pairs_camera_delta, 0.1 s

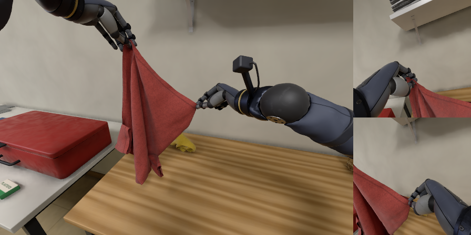R 69 -38 443, -72 35 60, 23 -69 69, 0, tips 13 45 122, 17 53 124, 6 45 63, -10 43 56, -22 41 51. L -129 -197 387, 42 50 76, 1 83 -55, 0, tips 15 -52 119, 24 -58 125, 3 -58 125, -13 -52 122, -28 -54 110. Base. Head -3 24. Camera 538, 0 -91 -41

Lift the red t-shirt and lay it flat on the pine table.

R: position x=+12 y=-26 z=-6 rotation rx=+2.0 ry=+0.0 rz=-6.0 thumb thumb_x=+7 thumb_y=+31 thumb_z=-18 index index_x=+7 index_y=-34 index_z=-22 middle middle_x=+0 middle_y=+0 middle_z=+0 ring ring_x=+0 ring_y=+0 ring_z=+0 little little_x=+1 little_y=-1 little_z=+1 | L: position x=-13 y=+8 z=+0 rotation rx=-0.5 ry=+1.4 rz=+0.6 thumb thumb_x=+5 thumb_y=-24 thumb_z=-15 index index_x=-4 index_y=+21 index_z=-10 middle middle_x=+1 middle_y=+12 middle_z=-6 ring ring_x=+0 ring_y=+0 ring_z=+0 little little_x=+0 little_y=+0 little_z=+0 | base forward=+0 left=+0 turn_left=+0.0 | head pan=+0.0 tilt=+0.1
